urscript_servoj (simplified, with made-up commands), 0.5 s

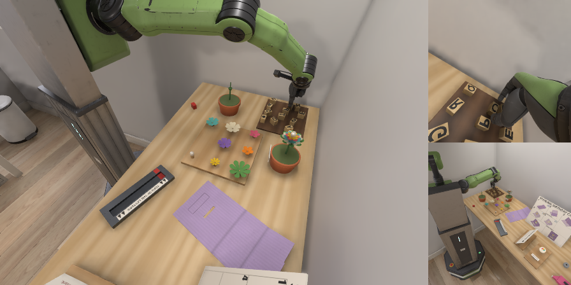R joints -52 105 63 31 98, 441 -626 55, 1 -3 -100, 99 13 0, 19, tips 15 23 125, 15 71 125, 6 44 74, -10 40 66. Torso joints 638. Base. Camera -318 -768 565, 55 39 -74, 58 -81 -1
servoj([-0.9067, 1.8362, 1.0917, 0.5381, 1.7171])
rq_move(204)
set_thumb([0.015, 0.023, 0.125])
set_index([0.015, 0.071, 0.125])
set_middle([0.006, 0.044, 0.074])
set_ring([-0.010, 0.040, 0.066])
set_torso([0.638])
set_base([0.000, 0.000, 0.0000])

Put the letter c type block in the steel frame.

servoj([-0.9092, 1.8427, 1.0862, 0.5405, 1.7226])
set_middle([0.006, 0.044, 0.075])
set_torso([0.637])
set_base([0.000, 0.000, 0.0001])
